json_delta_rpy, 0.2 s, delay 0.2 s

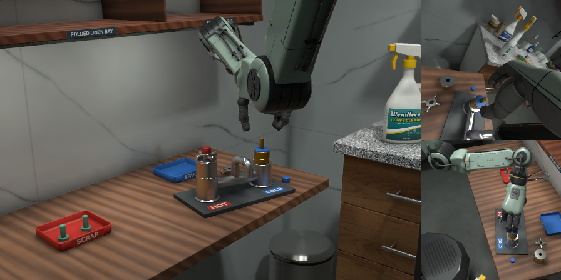R 395 -450 178, 0 0 -100, -73 -69 0, 64, tips 19 15 149, 31 98 150, 8 97 150, -13 49 79. Camera -122 720 517, 48 -83 -29, -87 -49 -1

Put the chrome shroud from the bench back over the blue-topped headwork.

{"arm": {"position": {"x": 12.1, "y": -19.6, "z": -16.1}, "rotation": {"roll": 0.0, "pitch": -0.1, "yaw": 13.0}, "grip": 0.56}}
